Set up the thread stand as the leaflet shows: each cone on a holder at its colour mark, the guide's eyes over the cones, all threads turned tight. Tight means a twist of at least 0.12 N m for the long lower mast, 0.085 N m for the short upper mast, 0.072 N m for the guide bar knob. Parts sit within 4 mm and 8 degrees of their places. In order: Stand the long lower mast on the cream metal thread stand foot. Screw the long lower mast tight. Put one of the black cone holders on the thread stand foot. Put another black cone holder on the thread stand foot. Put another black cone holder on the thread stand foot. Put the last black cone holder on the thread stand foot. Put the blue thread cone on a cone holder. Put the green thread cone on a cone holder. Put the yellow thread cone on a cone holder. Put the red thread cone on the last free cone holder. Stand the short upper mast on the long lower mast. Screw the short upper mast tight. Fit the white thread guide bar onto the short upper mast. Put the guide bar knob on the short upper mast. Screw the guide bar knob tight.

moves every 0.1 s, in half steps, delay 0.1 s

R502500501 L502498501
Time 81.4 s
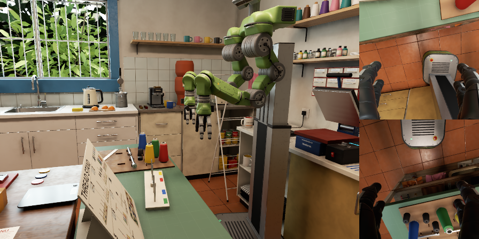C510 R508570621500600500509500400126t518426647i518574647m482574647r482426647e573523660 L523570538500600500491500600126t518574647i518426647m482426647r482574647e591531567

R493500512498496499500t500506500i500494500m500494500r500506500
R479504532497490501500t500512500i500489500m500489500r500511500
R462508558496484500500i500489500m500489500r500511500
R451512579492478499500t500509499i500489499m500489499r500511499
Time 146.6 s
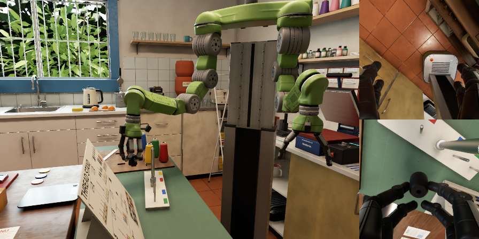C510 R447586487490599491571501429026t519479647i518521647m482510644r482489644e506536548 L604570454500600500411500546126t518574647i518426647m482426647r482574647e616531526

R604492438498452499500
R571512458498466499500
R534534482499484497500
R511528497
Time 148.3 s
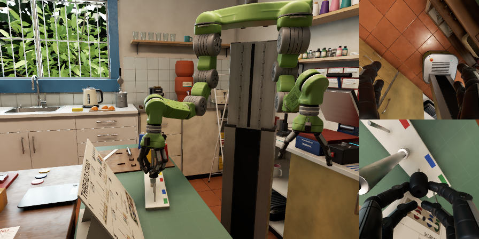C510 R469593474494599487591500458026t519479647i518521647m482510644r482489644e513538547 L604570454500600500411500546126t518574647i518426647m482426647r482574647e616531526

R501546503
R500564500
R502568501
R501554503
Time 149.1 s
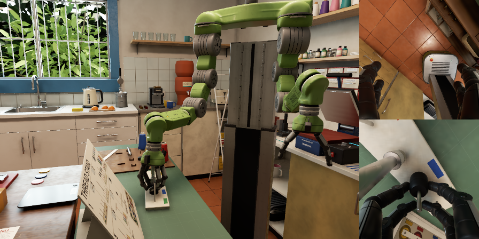C510 R468611474495599487591500458026t519479647i518521647m482510644r482489644e513540547 L604570454500600500411500546126t518574647i518426647m482426647r482574647e616531526

R502500501
Rt500506498i500492497
Rt500502499i500497499
Rt500499500i500501500
Rt500499500i500501500m500502500r500498500
Rt500498500i500502500m500503500r500497500
Rt500498500i500503500m500504500r500496500
Rt500494500i500506500m500509501r500491501
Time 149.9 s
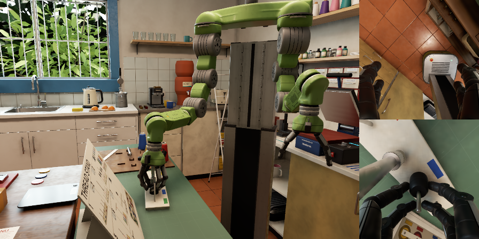C510 R469611474494599487591500458030t519477647i518523647m482512644r482488644e513540547 L604570454500600500411500546126t518574647i518426647m482426647r482574647e616531526

Rt500490500i500510500m500517502r500484502
Rt500493500i500508500m500516503r500484503
Rm500512502r500488502
Rm500507501r500493501
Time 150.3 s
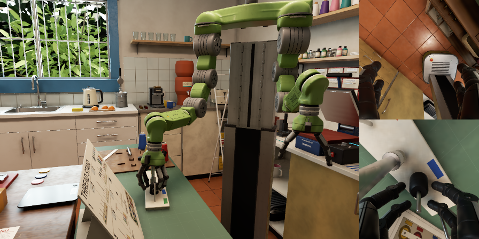C510 R469611474494599487591500458047t519468647i518531647m482525645r482475645e513541547 L604570454500600500411500546126t518574647i518426647m482426647r482574647e616531526

hold
hold
hold
R499492502
R501468503
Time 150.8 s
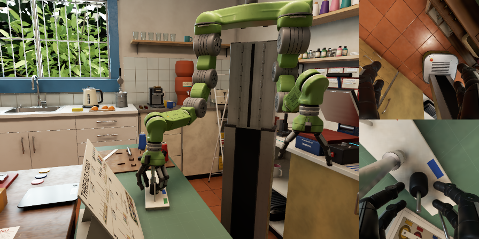C510 R469611474494599487591500458049t519468647i518533647m482532646r482468646e513541547 L604570454500600500411500546126t518574647i518426647m482426647r482574647e616531526

R501442503
R502418501500498500500
R498404504500500500500
R484398514500506500500
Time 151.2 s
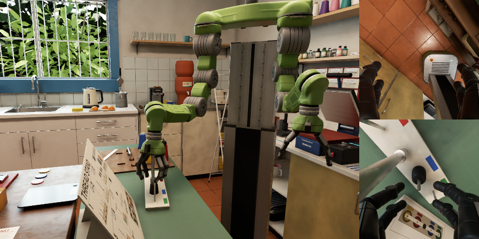C510 R468597474494599486591500458049t519468647i518533647m482532646r482468646e514540548 L604570454500600500411500546126t518574647i518426647m482426647r482574647e616531526

R462406530500516500500
R432448553499528502500
R407494571497536501500
R395520581496542503500
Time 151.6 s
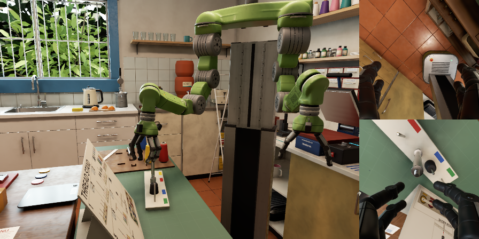C510 R458583482491599486584500445049t519468647i518533647m482532646r482468646e512537549 L604570454500600500411500546126t518574647i518426647m482426647r482574647e616531526

R393524582495542504500
R394524583497542505500
R394524583497544505500
R397524582497544505500
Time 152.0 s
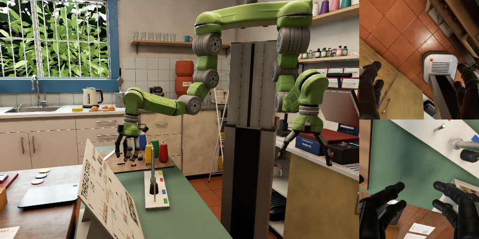C510 R435588499485598487563499423049t519468647i518533647m482532646r482468646e506538553 L604570454500600500411500546126t518574647i518426647m482426647r482574647e616531526

R397524582499544506500
R397524582499544506500
R399524583498544508500
R403522580498542508500
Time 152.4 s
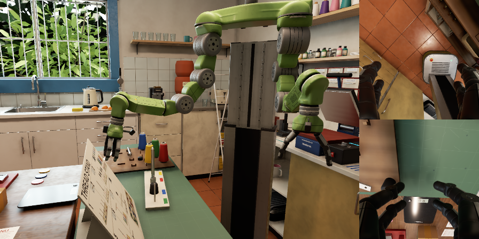C510 R413593516479597491536499407049t519468647i518533647m482532646r482468646e497537555 L604570454500600500411500546126t518574647i518426647m482426647r482574647e616531526

R409520577501538507500
R430514558501530507500
R453508539500520504500
R479504519501512503500
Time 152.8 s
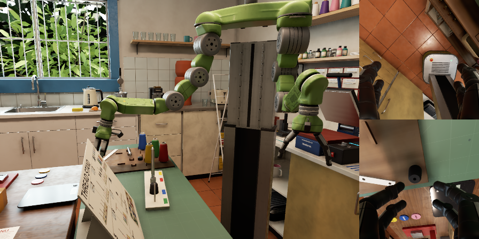C510 R396598531474596496512499401049t519468647i518533647m482532646r482468646e486533557 L604570454500600500411500546126t518574647i518426647m482426647r482574647e616531526

hold
hold
hold
hold
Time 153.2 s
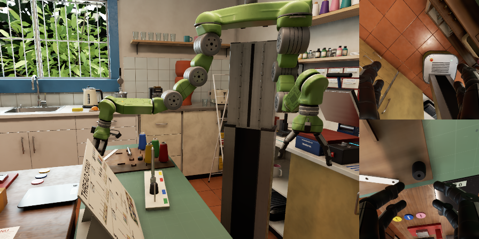C510 R394598532473596498509500400049t519468647i518533647m482532646r482468646e484532557 L604570454500600500411500546126t518574647i518426647m482426647r482574647e616531526

hold
R502528501
R500556500
R503564499
R503550499
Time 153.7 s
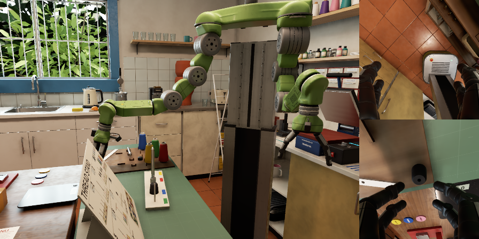C510 R394604532473596498509500400049t519468647i518533647m482532646r482468646e483532557 L604570454500600500411500546126t518574647i518426647m482426647r482574647e616531526

R504528502
R502508501
R502498501
hold
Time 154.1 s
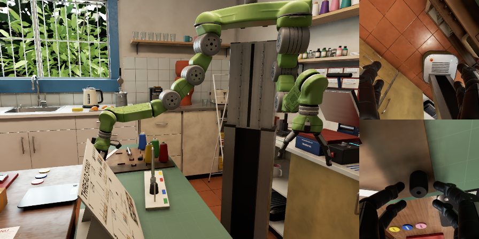C510 R394611532473596498509500400049t519468647i518533647m482532646r482468646e482532556 L604570454500600500411500546126t518574647i518426647m482426647r482574647e616531526

hold
hold
Rt500506500i500494500m500495500r500505500
Rt500511500i500488500m500489500r500511500
Rt500512500i500487500m500488500r500512500
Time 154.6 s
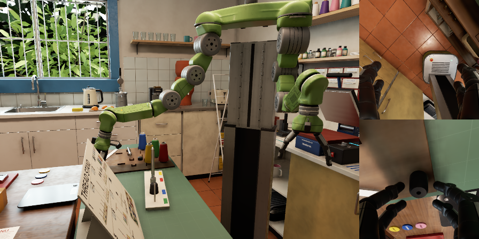C510 R394611532473596498509500400047t519469647i518532647m482532646r482469646e482532556 L604570454500600500411500546126t518574647i518426647m482426647r482574647e616531526

Rt500502500i500496499m500497500r500503500
Rt500507498i500490497m500491498r500509498
Rt500511496i500484494m500485495r500515495
Rt500516495i500479493m500480493r500520493
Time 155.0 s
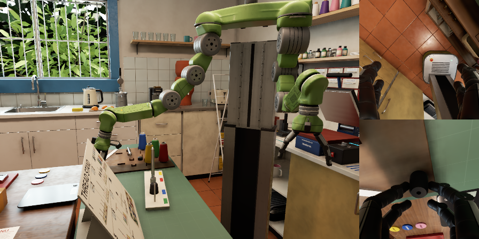C510 R394611532473596498509500400029t519477647i518522646m482522646r482478646e482532556 L604570454500600500411500546126t518574647i518426647m482426647r482574647e616531526

Ri500480493
R502482501t500515495i500479493m500491497r500509497
R502456501i500480493m500496499r500504499
R514432491499496502500t500513496i500481494m500498500r500502500
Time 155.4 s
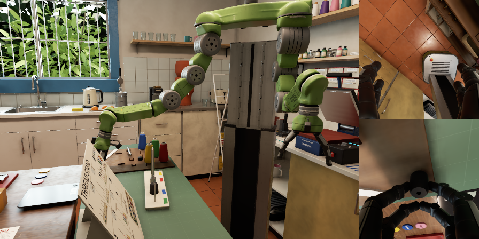C510 R394610532473596498509500400025t519480646i518521646m482506641r482494641e483532556 L604570454500600500411500546126t518574647i518426647m482426647r482574647e616531526

R532420473500490500500t500511497i500484495m500500501r500500501
R556432448500484500500t500508497i500487496m500503501r500497501
R580454424500478500500t500506498i500490497m500505502r500494502
R595476412501474498500t500505498i500492498m500507502r500493502
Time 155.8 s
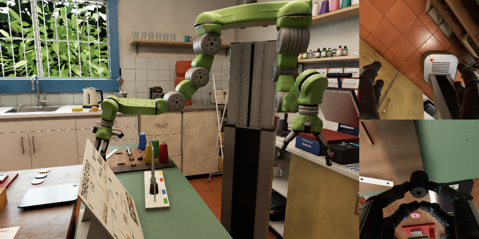C510 R399596526472596495515500401025t519480647i518521646m482507643r482493643e489534556 L604570454500600500411500546126t518574647i518426647m482426647r482574647e616531526

R597480408501472498500t500504498i500494498m500507502r500493502
R598482406499470497500t500505498i500493498
R598482406498470499500t500508497i500489496m500498499r500502499
R597482408498472499500t500512496i500483494m500491497r500509497
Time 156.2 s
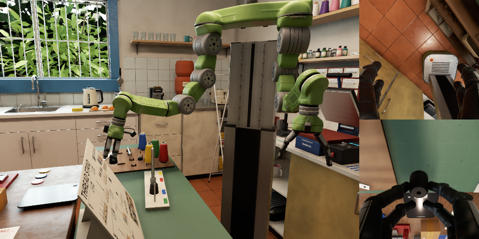C510 R419591507474596491534500406026t519479646i518521647m482515645r482485645e501538554 L604570454500600500411500546126t518574647i518426647m482426647r482574647e616531526

R598482409498472499500t500515495i500479492m500487495r500513495
R598480409499470497500i500479492
R599482407501470498500
R597480408500472500500t500512496i500483494m500499500r500501500
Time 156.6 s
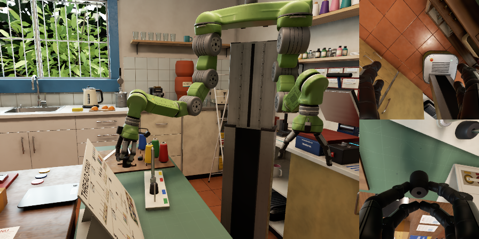C510 R439588487476596485553500415025t519480646i518521646m482506642r482494642e508539551 L604570454500600500411500546126t518574647i518426647m482426647r482574647e616531526

R597480408498472499500t500510497i500486496m500502501r500498501
R596482410498472499500t500508498i500488497m500504502r500496502
R597484412498472499500t500507498i500490497m500505502r500495502
R579500430499476497500t500506499i500491498m500506502r500494502
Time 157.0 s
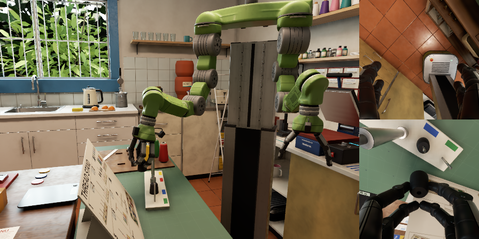C510 R459584468479596481569501428025t519480647i518521647m482508643r482492643e512537544 L604570454500600500411500546126t518574647i518426647m482426647r482574647e616531526

R546524458499486497500t500505499i500493498m500506502r500494502
R519532485498494499500t500504499i500494499m500505502r500495502
R505518498i500495498m500504501r500496501
R501504503t500503499i500495499m500504501r500497501
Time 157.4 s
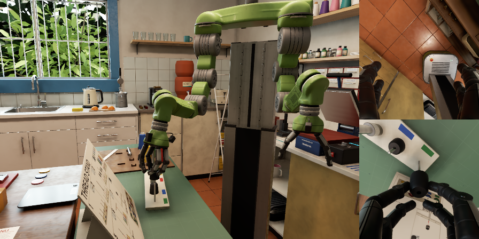C510 R471587457482596479577500436026t519479647i518522647m482514645r482486645e514537540 L604570454500600500411500546126t518574647i518426647m482426647r482574647e616531526

Ri500496499r500497501
Rt500504499i500493498m500501500r500499500
R501506503t500507498i500489497m500496499r500504499
R500518504i500488496m500494498r500506498
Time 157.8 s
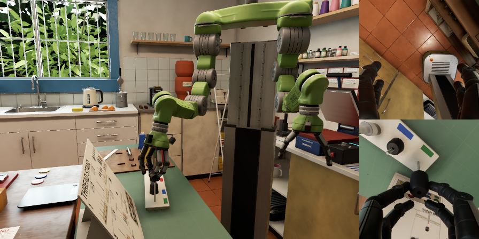C510 R471588457482596478577500436027t519479647i518522647m482518646r482482646e514537540 L604570454500600500411500546126t518574647i518426647m482426647r482574647e616531526

R499524506t500508497i500487496m500494498r500506498
R500520504i500490497m500497499r500503499
R501510503t500506498i500492498m500501500r500499500
Rt500505499i500493498m500503501r500497501
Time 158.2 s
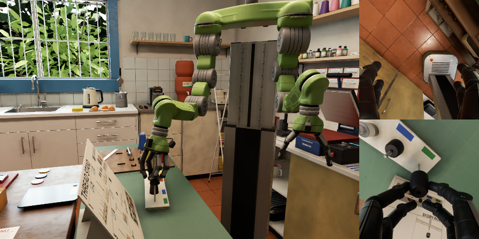C510 R471592458482596479577500436026t519479647i518521647m482512644r482488644e514538541 L604570454500600500411500546126t518574647i518426647m482426647r482574647e616531526

Rt500504499i500493498m500504501r500496501
Rm500503501
hold
R501512503t500506498m500500501r500500501
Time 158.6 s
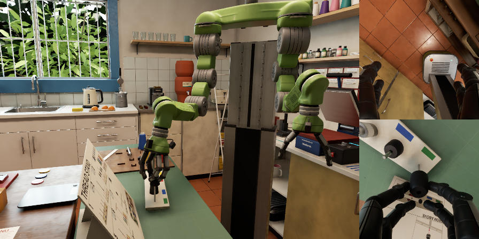C510 R471593458482596478577500436026t519479647i518521647m482515645r482485645e515538541 L604570454500600500411500546126t518574647i518426647m482426647r482574647e616531526

R501536503t500507498i500490497m500497499r500502499
R501558503r500503499
R502568501i500491497m500498499r500502499
R501564503t500505498m500501500r500499500
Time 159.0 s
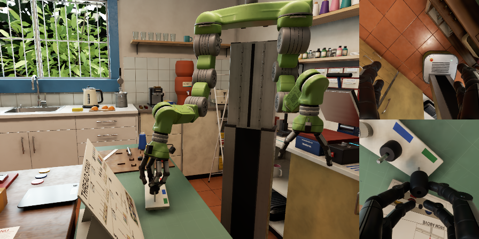C510 R471599458482596479577500436026t519479647i518521647m482514645r482486645e515539541 L604570454500600500411500546126t518574647i518426647m482426647r482574647e616531526

R501548503i500493498m500502501r500498501
R501528503t500504499m500503501
Rt500506498i500491497m500500501r500501500
Rt500508497i500487496m500496498r500504498
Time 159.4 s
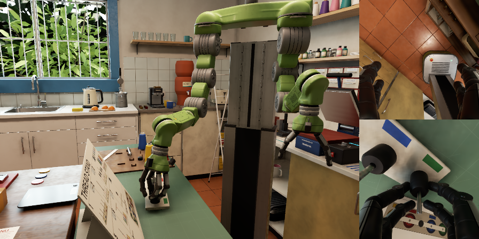C510 R471610457482596479577500436026t519479647i518522647m482515645r482485645e514539540 L604570454500600500411500546126t518574647i518426647m482426647r482574647e616531526

Rm500495498r500505498
Rt500508498i500488497r500503499
Rt500504499i500494498m500500501r500500501
Rt500500501i500500501m500503501r500497501
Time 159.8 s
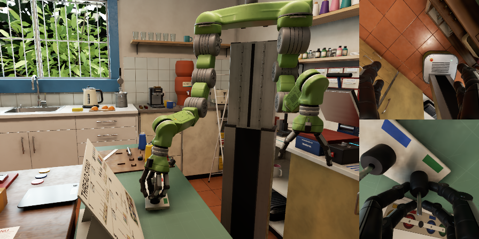C510 R471610457482596478577500436026t519479647i518521647m482511644r482489644e514539540 L604570454500600500411500546126t518574647i518426647m482426647r482574647e616531526

Rt500499500i500501500m500504502r500496501
Rt500498500i500502500m500504501
Rt500498499i500502499m500504500r500496500
Rt500497499i500503499m500504500r500496500
Rt500492500i500508500m500512501r500488501
